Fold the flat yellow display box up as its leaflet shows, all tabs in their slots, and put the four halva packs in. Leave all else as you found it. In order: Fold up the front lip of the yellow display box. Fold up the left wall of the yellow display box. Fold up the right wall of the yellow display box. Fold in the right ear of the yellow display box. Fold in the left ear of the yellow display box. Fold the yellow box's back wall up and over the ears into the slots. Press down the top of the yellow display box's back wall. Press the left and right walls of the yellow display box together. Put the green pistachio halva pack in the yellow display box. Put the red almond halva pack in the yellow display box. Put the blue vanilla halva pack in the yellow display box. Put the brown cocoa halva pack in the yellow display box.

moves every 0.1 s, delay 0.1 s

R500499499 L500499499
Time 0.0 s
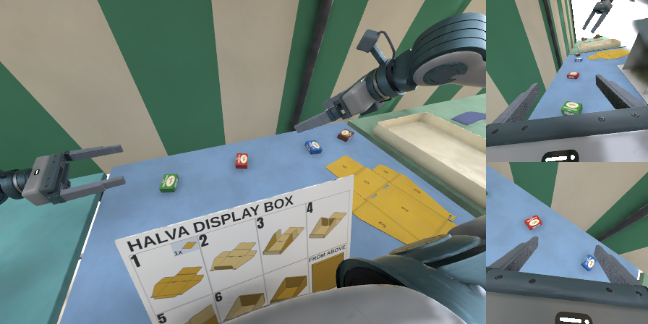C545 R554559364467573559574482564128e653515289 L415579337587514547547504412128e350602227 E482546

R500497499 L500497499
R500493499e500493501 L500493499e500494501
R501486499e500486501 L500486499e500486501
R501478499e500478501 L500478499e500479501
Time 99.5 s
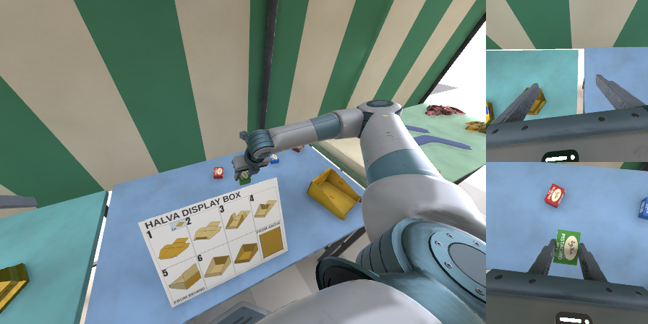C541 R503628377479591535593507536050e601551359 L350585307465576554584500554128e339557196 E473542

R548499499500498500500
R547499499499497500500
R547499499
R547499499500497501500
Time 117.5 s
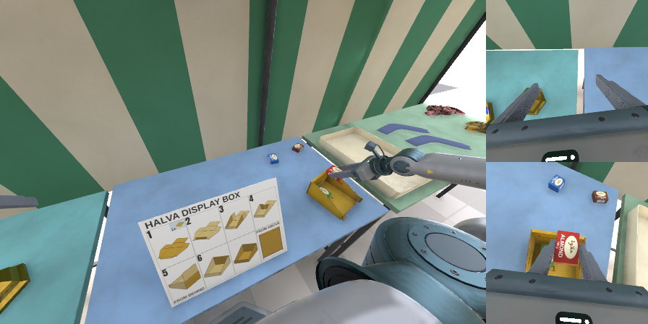C541 R610629384470576557582489557050e658540274 L349585308465576554584500554128e339558197 E473542

hold
hold
hold
hold
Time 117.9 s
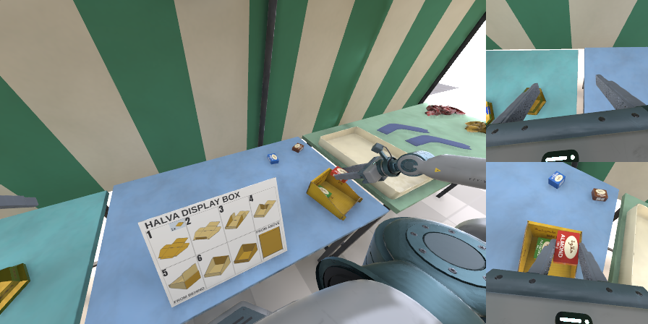C541 R614630383469576557580489559050e658539273 L349585308465576554584500554128e339558197 E473542

hold
hold
R499498499
hold
R499498498
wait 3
R499514503
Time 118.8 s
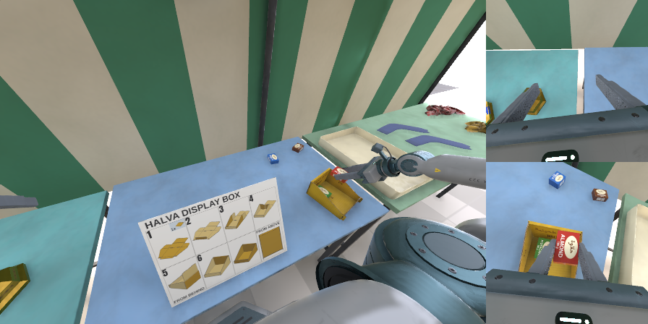C541 R613630383469576557580489559050e658539273 L349585308465576554584500554128e339558197 E473542

R498529507
R497540510
R497540510
R499536506
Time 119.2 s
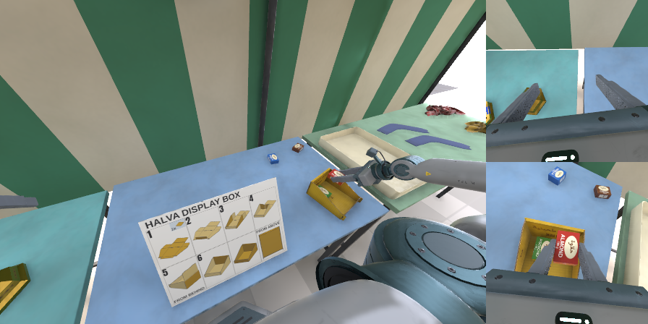C541 R613638385468576557580489559050e658541279 L349585308465576554584500554128e339558197 E473542

R501530503
R501519500
R501509500
hold
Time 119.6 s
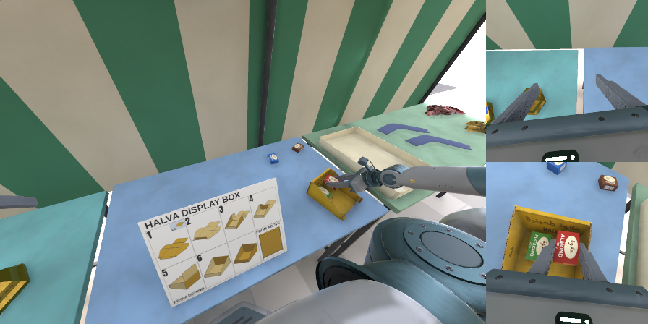C541 R612649387469576557580489559050e657543287 L349585308465576554584500554128e339557197 E473542

hold
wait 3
R500500499
R500502499
R500504499
